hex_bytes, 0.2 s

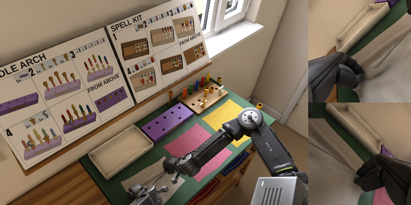R 68 1070 585, 0 100 0, -65 -1 76, 0, tips 13 38 102, 17 49 105, 4 48 105, -11 43 103, -23 44 92. L -65 1071 469, 0 100 1, 65 1 -76, 0, tips 13 -41 101, 18 -48 105, 5 -46 104, -11 -43 102, -23 -44 91. Base. Camera 1091, 0 72 70, 100 0 0

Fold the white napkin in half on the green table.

7FD7F8769800800800FFF8008008008008008008008008008008008008008008007FD805766800800800FFF800800800800800800800800800800800800800800800800800800
